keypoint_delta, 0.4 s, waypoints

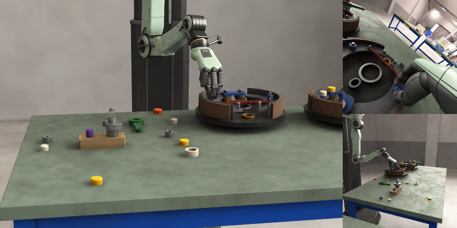R 143 422 1864, 0 100 0, 32 0 -95, 11, tips 19 40 148, 31 70 150, 8 71 149, -13 51 68. Base. Camera 1349, 0 26 97, 100 0 0

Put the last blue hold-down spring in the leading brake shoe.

R500510500504500489496499511t502510498i499494498m500496498r500499500 B500500500
